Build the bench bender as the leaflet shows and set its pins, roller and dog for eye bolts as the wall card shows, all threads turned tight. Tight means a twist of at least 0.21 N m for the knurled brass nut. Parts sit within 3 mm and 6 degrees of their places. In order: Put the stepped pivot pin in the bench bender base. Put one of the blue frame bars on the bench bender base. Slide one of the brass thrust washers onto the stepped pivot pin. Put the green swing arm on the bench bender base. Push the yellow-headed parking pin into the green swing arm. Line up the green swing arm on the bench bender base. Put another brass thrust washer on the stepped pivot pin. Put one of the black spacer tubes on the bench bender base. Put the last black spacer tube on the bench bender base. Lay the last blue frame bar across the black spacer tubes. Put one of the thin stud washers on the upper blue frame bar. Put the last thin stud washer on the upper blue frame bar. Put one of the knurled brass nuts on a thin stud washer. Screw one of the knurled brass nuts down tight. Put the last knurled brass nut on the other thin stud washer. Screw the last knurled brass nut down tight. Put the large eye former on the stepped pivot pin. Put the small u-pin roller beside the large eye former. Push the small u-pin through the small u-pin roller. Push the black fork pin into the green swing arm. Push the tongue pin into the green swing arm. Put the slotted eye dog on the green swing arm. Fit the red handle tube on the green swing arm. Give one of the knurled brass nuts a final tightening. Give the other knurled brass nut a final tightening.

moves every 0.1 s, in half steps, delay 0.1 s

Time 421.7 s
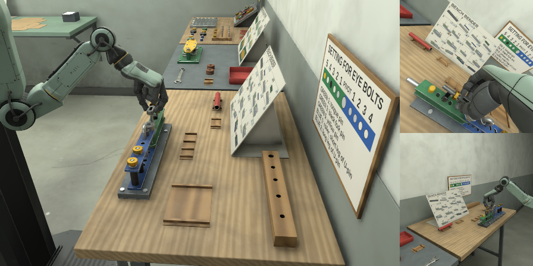C530 R454621501500600500600500492017t520537648i530573650m508573650r486551568e356611476

R500502500501496497500
R498506501503494497500
R498510501501496497500
R498512501
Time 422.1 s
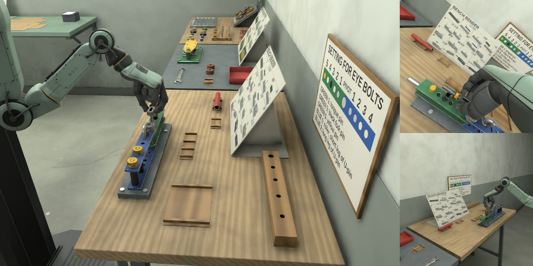C530 R454622501501600501600499495017t520537648i530573650m508573650r486551568e354611475

R498512501
R500508500
R500508500
R500506500
